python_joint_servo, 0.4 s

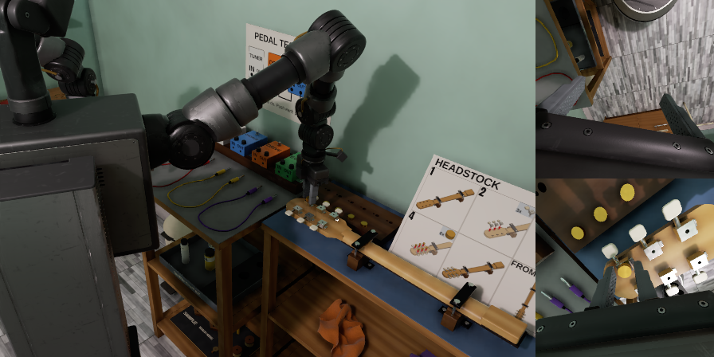R joints -7 120 -51 115 -27 8 12, 228 -635 92, 0 0 -100, -100 -9 0, 27. L joints 129 -14 -128 98 -37 32 -156, 454 -52 211, 0 0 -100, 0 100 0, 110. Torso joints 777. Base. Camera -745 -138 829, 79 -30 -53, -33 -94 3
right.servo_j([-0.119, 2.100, -0.896, 2.016, -0.464, 0.135, 0.208])
right.gripper.move(0.027)
left.servo_j([2.259, -0.249, -2.236, 1.710, -0.646, 0.554, -2.718])
left.gripper.move(0.110)
torso.move(0.777)
base.move(0.000, 0.000, 0.000)

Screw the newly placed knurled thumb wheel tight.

right.servo_j([-0.223, 2.143, -0.890, 2.016, -0.358, 0.144, -0.764])
